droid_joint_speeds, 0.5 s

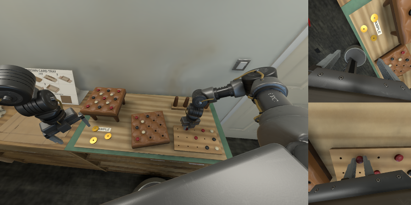R joints 81 47 -122 108 -54 -17 -24, 414 -344 56, 0 0 -100, -15 -99 0, 22. L joints 112 40 -117 125 -70 7 21, 440 271 284, 0 0 -100, 48 -88 0, 110. Torso joints 904. Base. Head -16 49. Camera 126 -22 747, 63 -18 -75, -27 -96 0

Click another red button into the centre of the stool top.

[0.13, -0.40, 0.12, 0.04, -0.22, 0.12, 0.48, 1.00, 0.00, 0.00, 0.00, 0.00, 0.00, 0.00, 0.00, 0.00, 0.001, 0.000, 0.000, 0.000, 0.00, 0.00]
